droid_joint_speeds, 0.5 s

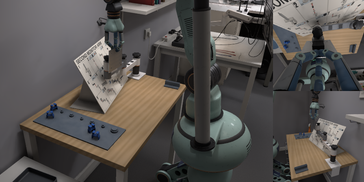R joints 9 5 96 1 72 118, 418 -64 1080, -5 -1 -100, -60 -80 4, 0, tips 0 -6 146, 6 3 145, -9 6 147. Torso joints 225. Base. Camera -214 1012 1529, 37 -79 -48, -89 -45 5

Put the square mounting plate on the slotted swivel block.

[0.00, 0.02, 0.04, 0.00, -0.06, 0.00, 1.00, 0.000, 0.000, 0.000, 0.000, 0.000, 0.000, 0.000, 0.000, 0.000, 0.000, 0.000, 0.000, 0.000]
